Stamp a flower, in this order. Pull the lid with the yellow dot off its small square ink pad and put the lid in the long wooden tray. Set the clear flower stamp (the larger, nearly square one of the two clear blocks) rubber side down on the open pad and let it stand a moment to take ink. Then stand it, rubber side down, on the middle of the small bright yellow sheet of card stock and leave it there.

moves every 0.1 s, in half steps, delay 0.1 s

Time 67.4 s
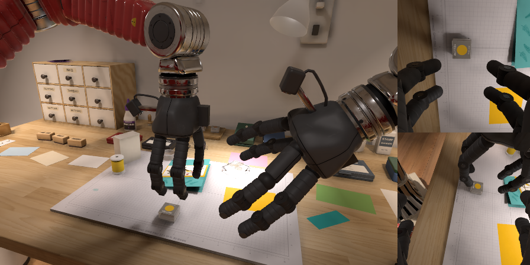C520 R518541323425562523514482597126t518426647i518574647m482574647r482426647e547541238 L496554342501600500529500596052t518534646i518466646m482466646r482534646e422478376

hold
hold
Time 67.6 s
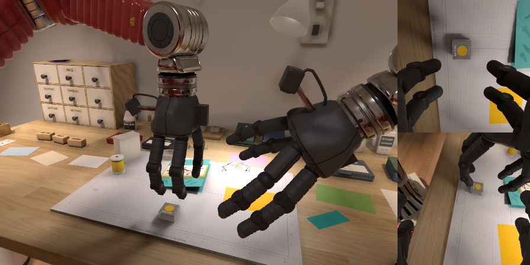C520 R518541323425562523514482597126t518426647i518574647m482574647r482426647e547541238 L495554342501600500529500596052t518534646i518466646m482466646r482534646e422478376

hold
R482524519498504516500 L484510502500500502500
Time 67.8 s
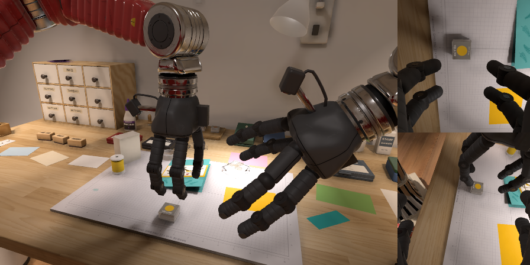C520 R518542323425562523514482597126t518426647i518574647m482574647r482426647e547541238 L495554342501600500529500596052t518534646i518466646m482466646r482534646e422478376

R465552537494508533500 L468524504
R453570551492512544500 L461532507
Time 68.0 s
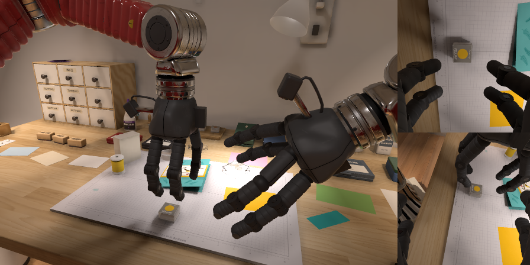C520 R516545326421556523517484597126t518426647i518574647m482574647r482426647e546543239 L493556342500600500529500596052t518534646i518466646m482466646r482534646e422478376

R451566553492512544500 L461528507
R454560547492510542500 L463524507e466528519
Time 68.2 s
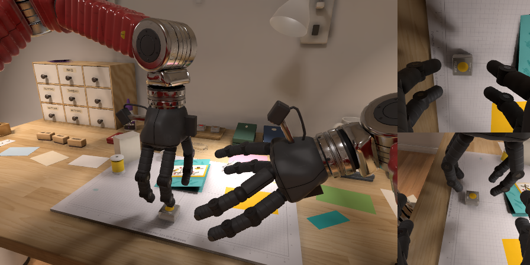C520 R510552331414544525524491597126t518426647i518574647m482574647r482426647e543551241 L489559343500600500529500596052t518534646i518466646m482466646r482534646e419480378

R465544537494508531500 L469518508
R480524519496506517500 L482510502
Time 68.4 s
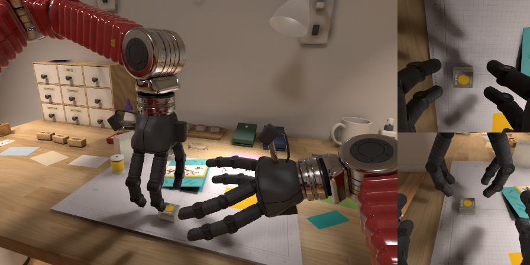C520 R506558336409532527527497596126t518426647i518574647m482574647r482426647e538559244 L486562344500600500529500596052t518534646i518466646m482466646r482534646e415483380

R493504505
L498498498
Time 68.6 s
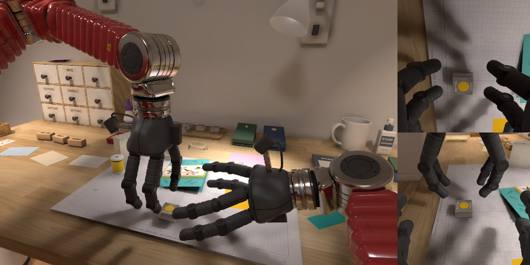C520 R504560338408528528529500596126t518426647i518574647m482574647r482426647e536562245 L484563344500600500529500596052t518534646i518466646m482466646r482534646e413485381

hold
Rm500500499r500500499
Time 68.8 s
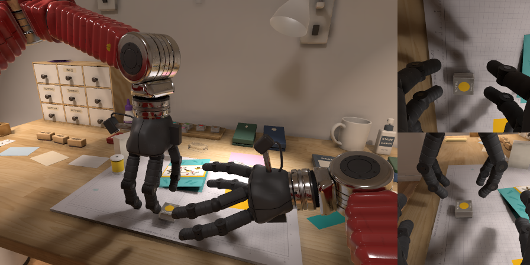C520 R504560338408528528529500596126t518426647i518574647m482574647r482426647e535562245 L484563344500600500529500596052t518534646i518466646m482466646r482534646e413485381

Rm500492502r500508502
Rm500483505r500517505
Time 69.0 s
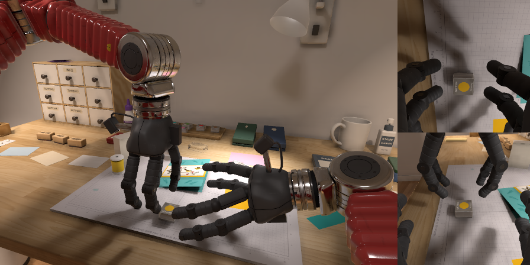C520 R504560338408528528529500596126t518426647i518574647m482573647r482427647e535562245 L484563344500600500529500596052t518534646i518466646m482466646r482534646e413485381

Rm500483505r500517505
Rm500484503r500516503
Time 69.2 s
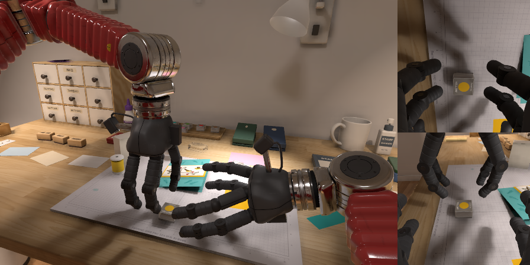C520 R504560338408528528529500596126t518426647i518574647m482561650r482439650e535562245 L484563344500600500529500596052t518534646i518466646m482466646r482534646e413485381

Rm500490501r500510501
Rm500492500r500508500
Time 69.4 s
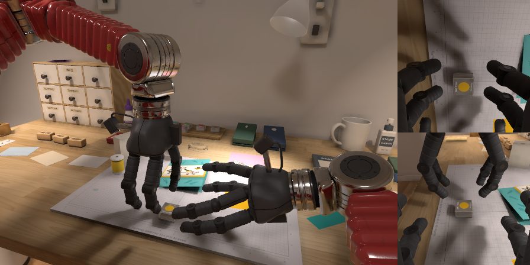C520 R504560338408528528529500596126t518426647i518574647m482553651r482447651e535562245 L484563344500600500529500596052t518534646i518466646m482466646r482534646e413485381

Rm500493500r500507500
Rm500493500r500507500
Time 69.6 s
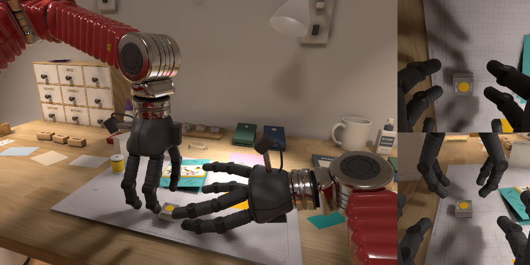C520 R504560338408528528529500596126t518426647i518574647m482550651r482450651e535562245 L484563344500600500529500596052t518534646i518466646m482466646r482534646e413485381

Rm500494499r500506499
Rm500495499r500505499
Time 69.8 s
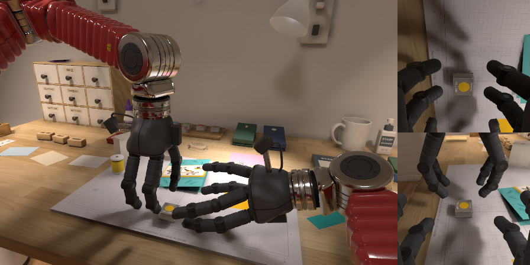C520 R504560338408528528529500596126t518426647i518574647m482545651r482455651e535562245 L484563344500600500529500596052t518534646i518466646m482466646r482534646e413485381

Rm500495499r500505499
Rm500495499r500505499
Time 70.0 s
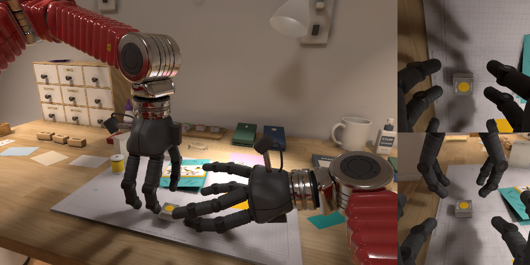C520 R504560338408528528529500596126t518426647i518574647m482543650r482457650e535562245 L484563344500600500529500596052t518534646i518466646m482466646r482534646e413485381

R498498500m500495498r500505498 L498500498
R488506502m500496498r500504498 L498514500
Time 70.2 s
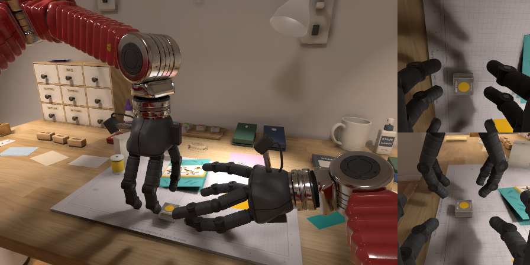C520 R504560338408528528529500596126t518426647i518574647m482540650r482460650e535562245 L484563344500600500529500596052t518534646i518466646m482466646r482534646e413485381

R477514505m500496498r500504498 L500528500
R471516508m500495498r500505498 L500528500
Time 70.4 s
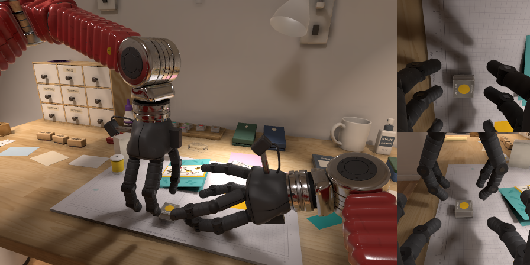C520 R503561338408528528529500596126t518426647i518574647m482537648r482463648e535563245 L484565344500600500529500596052t518534646i518466646m482466646r482534646e414485381

R471516508 L500518500
R475514506500502500500 L498508500500502498500
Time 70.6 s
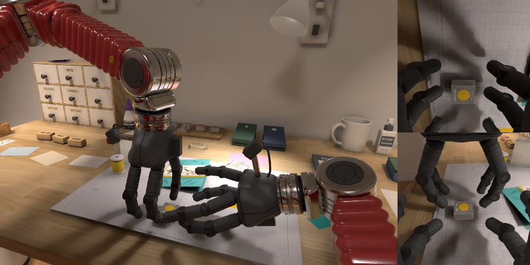C520 R500563339408528528529500596126t518426647i518574647m482534647r482466647e534565245 L484568344499600500529500596052t518534646i518466646m482466646r482534646e415486381

R480512505
R488506502
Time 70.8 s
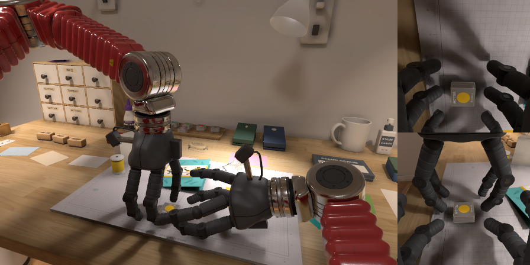C520 R497565340408528529530500595126t518426647i518574647m482533647r482467647e533567245 L484569344500600500530500595052t518534646i518466646m482466646r482534646e415486382

hold
hold
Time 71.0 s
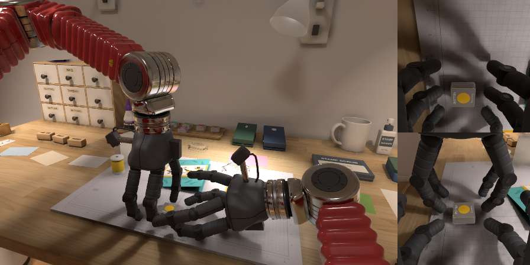C520 R496565340408528529530500595126t518426647i518574647m482533647r482467647e532567245 L484569344500600500530500595052t518534646i518466646m482466646r482534646e415486382

hold
Lm500509501r500491501
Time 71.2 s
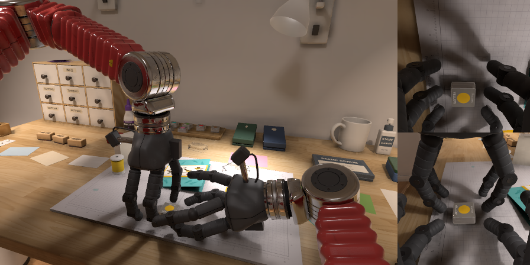C520 R496565340408528529530500595126t518426647i518574647m482533647r482467647e532567245 L484569344500600500530500595052t518534646i518466646m482466646r482534646e415486382

Lm500507502r500493502
Lm500507502r500493502
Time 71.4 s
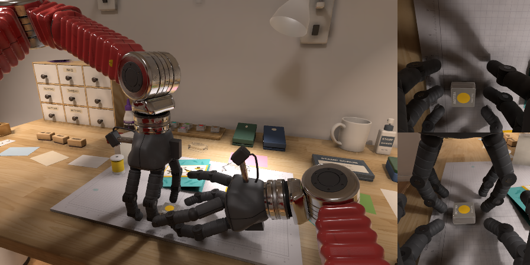C520 R497565340408528529530500595126t518426647i518574647m482533647r482467647e532567245 L484569344500600500530500595052t518534646i518466646m482469647r482531647e415486382

R498496500 Lm500508501r500492501
Lm500510500r500490500
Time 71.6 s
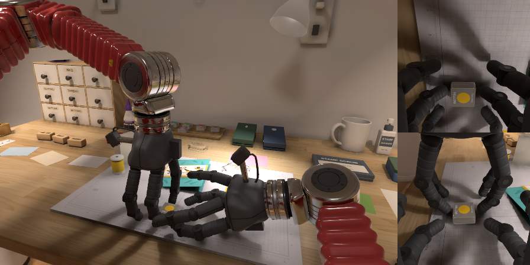C520 R497565340408528529530500595126t518426647i518574647m482533647r482467647e532567245 L484569344500600500530500595052t518534646i518466646m482473648r482527648e415486382

Lm500510500r500490500
Lm500511499r500489499
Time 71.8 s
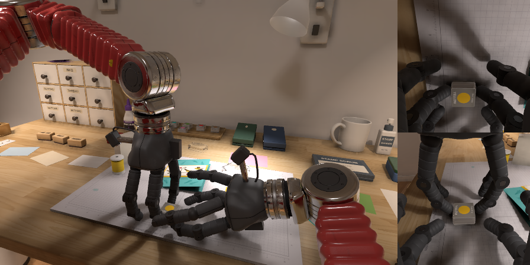C520 R496565340408528529530500595126t518426647i518574647m482533647r482467647e532567245 L484569344500600500530500595052t518534646i518466646m482478649r482522649e415486382

Lm500511498r500489498
Lm500512497r500488497
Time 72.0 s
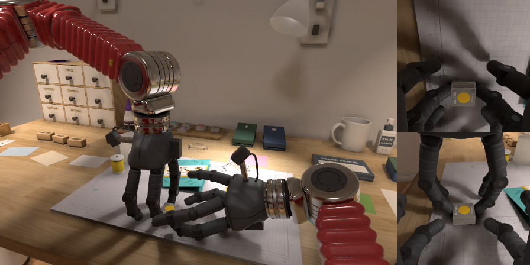C520 R496565340408528529530500595126t518426647i518574647m482533647r482467647e532567245 L484569344500600500530500595052t518534646i518466646m482478650r482522650e415486382

hold
hold
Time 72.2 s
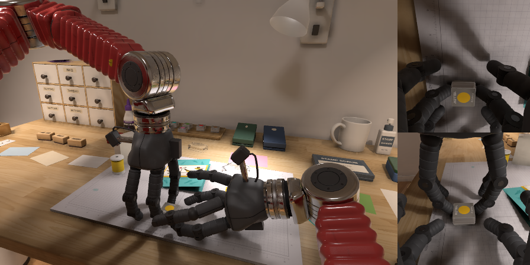C520 R496565340408528529530500595126t518426647i518574647m482533647r482467647e532567245 L484569344500600500530500595052t518534646i518466646m482478649r482522650e415486382

R492500501 L498492498
R484500504500498502500 L498486498
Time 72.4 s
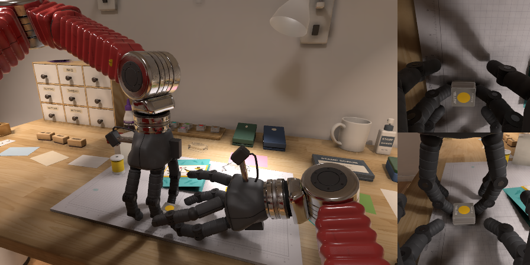C520 R496565340408528529530500595126t518426647i518574647m482533647r482467647e532567245 L484569344500600500530500595052t518534646i518466646m482479649r482522650e415486382

R482500504 L500484500
R484500502 L500486500
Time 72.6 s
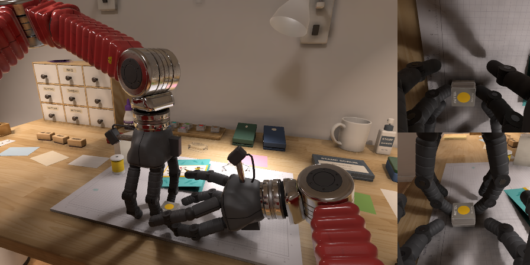C520 R494566341408527528529500596126t518426647i518574647m482533647r482467647e531568246 L484567344500600500530500595052t518534646i518466646m482479650r482522650e414486381

R490500501
L498494498
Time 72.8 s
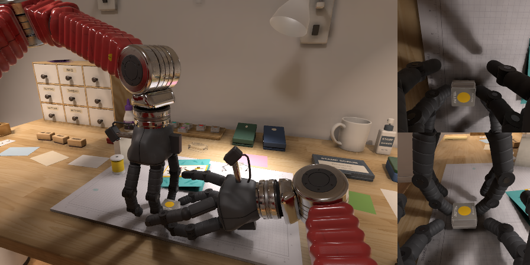C520 R493566341408527528529500596126t518426647i518574647m482533647r482467647e531568246 L484567344500600500530500595052t518534646i518466646m482479650r482522650e414486381

hold
hold
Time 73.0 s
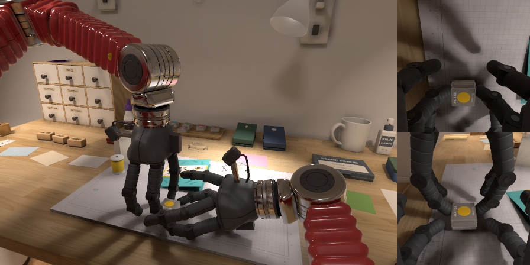C520 R493566341408527528529500596126t518426647i518574647m482533647r482467647e531568247 L484566344500600500530500595052t518534646i518466646m482479650r482522650e414486381

Rm500492500r500508500
Rm500493502r500507502
Rm500493502r500507502
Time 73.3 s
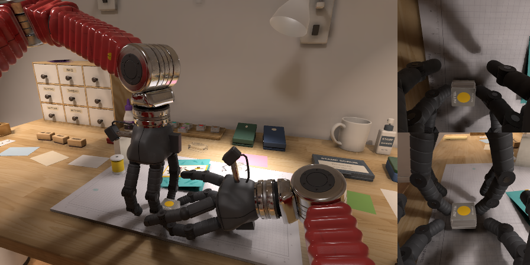C520 R493566341408527528529500596126t518426647i518574647m482532647r482468647e531568247 L484566344500600500530500595052t518534646i518466646m482479650r482522650e414486381

Rm500492502r500508502
Rm500490500r500510500
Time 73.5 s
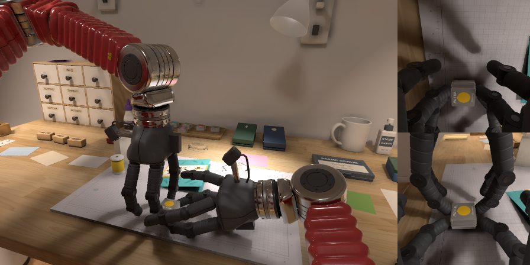C520 R493566341408527528529500596126t518426647i518574647m482526649r482474649e531568247 L484566344500600500530500595052t518534646i518466646m482479650r482522650e414486381

Rm500489499r500511499
Rm500488498r500512498
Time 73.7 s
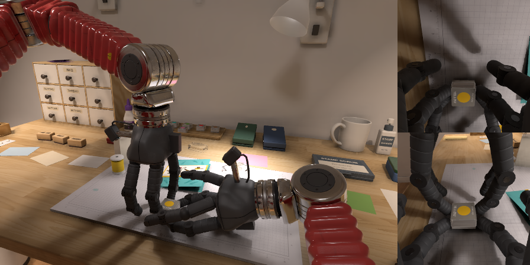C520 R493566341408527528529500596126t518426647i518574647m482522649r482478649e531568247 L484566344500600500530500595052t518534646i518466646m482479650r482522650e414486381

Rm500487497r500513497
hold
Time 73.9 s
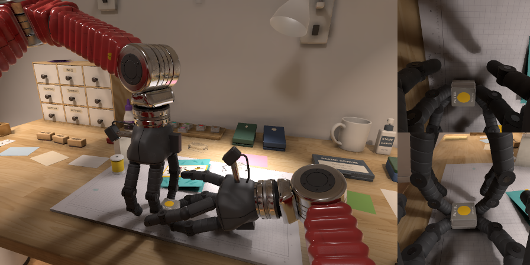C520 R493566341408527528529500596126t518426647i518574647m482521649r482478649e531568247 L484566344500600500530500595052t518534646i518466646m482479650r482522650e414486381

hold
L500492500
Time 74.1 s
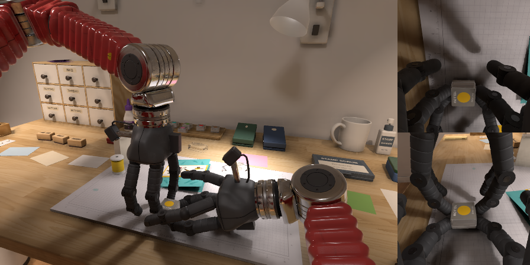C520 R493566341408527528529500596126t518426647i518574647m482521650r482478650e531568246 L484566344500600500530500595052t518534646i518466646m482479650r482522650e414486381

L500488500
L500484498
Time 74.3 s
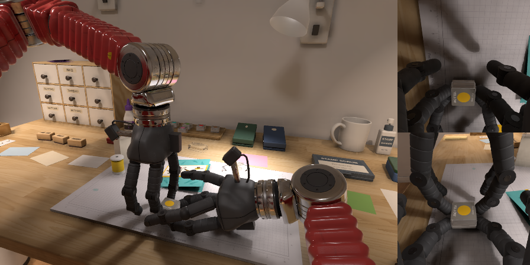C520 R493566341408527528529500596126t518426647i518574647m482521650r482479650e531568247 L484566344500600500530500595052t518534646i518466646m482478650r482522650e414485381

L498482498
L498476500
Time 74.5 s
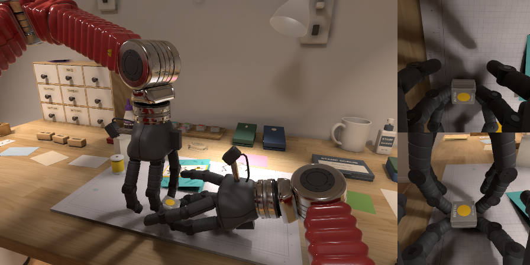C520 R493566342408527528529500596126t518426647i518574647m482521650r482479650e531568247 L484565344500600500530500595052t518534646i518466646m482478650r482522650e414485381

L497470505
L493458521502504502500
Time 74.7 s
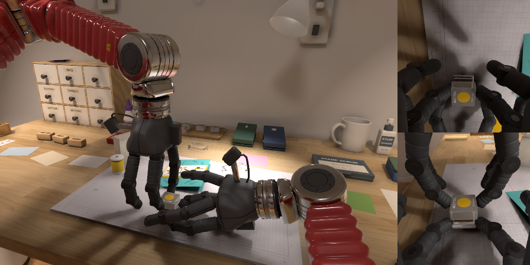C520 R493566341408527528529500596126t518426647i518574647m482521650r482479650e531568247 L484562344500600500530500595052t518534646i518466646m482478650r482522650e413484380

L490444542502510502500e468510504
L491440568505520503500
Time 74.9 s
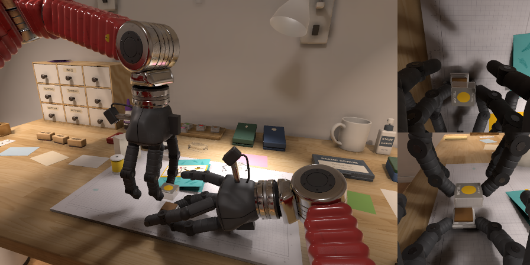C520 R493566341408527528529500596126t518426647i518574647m482521650r482479650e531568247 L484557347500600501532499595052t518534646i518466646m482478650r482522650e411484380

L497446583509528505500
L508464590511532507500
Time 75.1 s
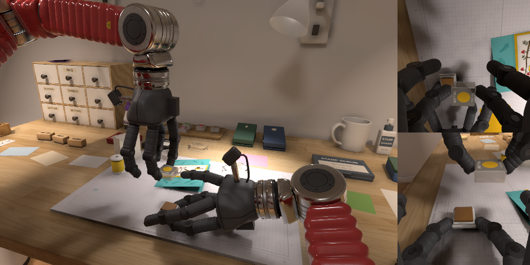C520 R493566342408527528529500596126t518426647i518574647m482521650r482479650e531568247 L483551355499600502540499592052t518534646i518466646m482478650r482522650e407486381

R500498498500500498500 L516482589513536506500
R498498500497500492500 L520494586513538506500
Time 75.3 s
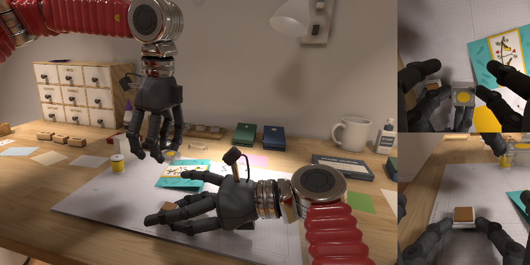C520 R493566341408527528529500596126t518426647i518574647m482521650r482479650e531568247 L484548365497600506551496586052t518534646i518466646m482478650r482522650e406486381

R496496501496500484500 L520498584513536504500
R494496501493500481500 L522498584511536505500e515514508
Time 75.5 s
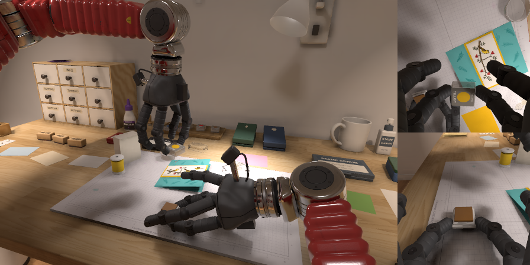C520 R493566342409532528529500596126t518426647i518574647m482521650r482479650e532567247 L487548376496599512564493576052t518534646i518466646m482478650r482522650e408487382

R494498501493500477500e516468502 L522498586513538506500
R494498501493500479500 L522498584513536506500
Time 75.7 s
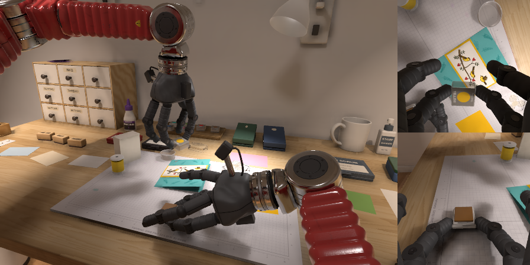C520 R493567342412538527529500596126t518426647i518574647m482521650r482479650e532565247 L489548383496599514572493569052t518534646i518466646m482478650r482522650e409488382

R494496499493500481500 L522496584513536504500
R494498499496500482500 L522498584513538504500
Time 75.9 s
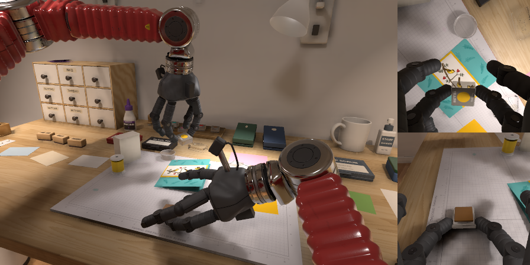C520 R492567342415545526530500596126t518426647i518574647m482521650r482479650e534562247 L491548392496598519580492559052t518534646i518466646m482478650r482522650e411489383

R496496501496500486500 L522498584513538504500
R498498500497500492500 L522496584513538504500
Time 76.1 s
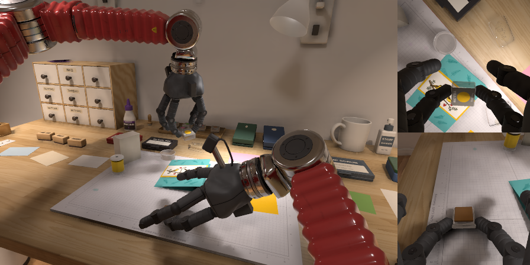C520 R492567342418552525530500596126t518426647i518574647m482521650r482479650e535559248 L494548404497597525590491543052t518534646i518466646m482478650r482522650e414489383

R498498500499500496500 L520498584513536504500
L520498584513536504500
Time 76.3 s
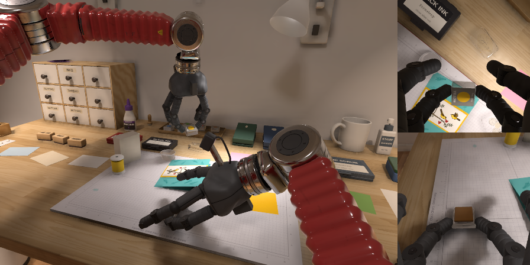C520 R492567342419553525530500596126t518426647i518574647m482521650r482479650e535558248 L496548411499596528594492534052t518534646i518466646m482478650r482522650e415490383

L522498584511538505500
L522496584511538505500e523514505
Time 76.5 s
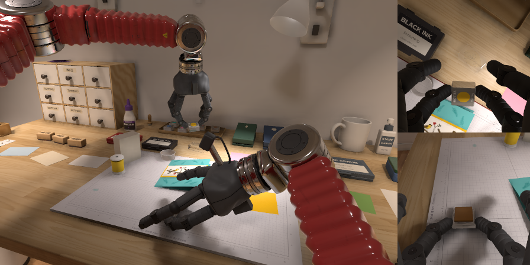C520 R492567342419553525530500596126t518426647i518574647m482521650r482479650e535558248 L498548420501595532598492521052t518534646i518466646m482478650r482522650e417490383

L522498584513536504500e523520507
L520502586513536504500
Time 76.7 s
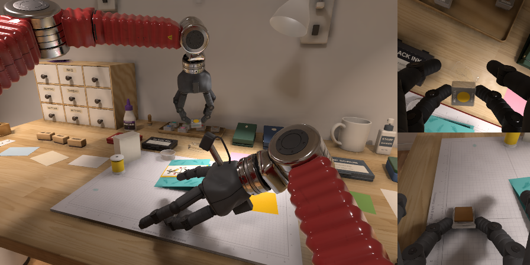C520 R492567342419553525530500596126t518426647i518574647m482521650r482479650e535558248 L500548429503594534600494507052t518534646i518466646m482478650r482522650e419492384

L520508588513536504500
L521520590511534505500
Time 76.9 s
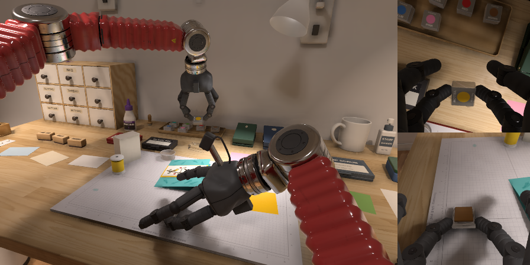C520 R492567342419553525530500595126t518426647i518574647m482521650r482479650e535558248 L503549441507592538599497490052t518534646i518466646m482478650r482522650e424495385

L518530582510530503500
L516532569508524501500
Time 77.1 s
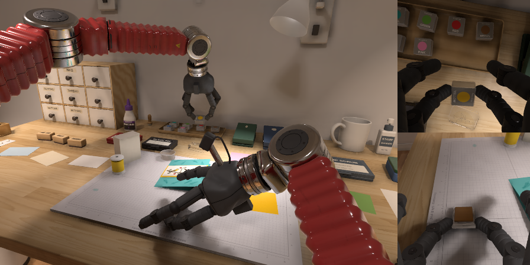C520 R492567342419553525530500596126t518426647i518574647m482521650r482479650e535558248 L505553450510591540598499479052t518534646i518466646m482478650r482522650e428498385

L511526551506516501500
L506516529504510501500
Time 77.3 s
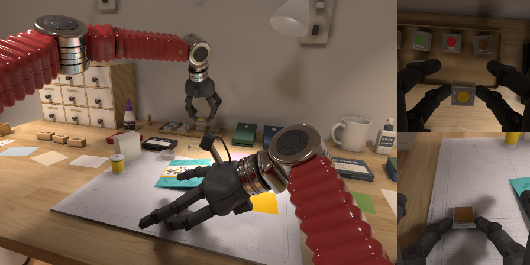C520 R492567342419553525530500596126t518426647i518574647m482521650r482479650e535558248 L506555455511590541597500474052t518534646i518466646m482478650r482522650e430499385

hold
L500496500502500498500
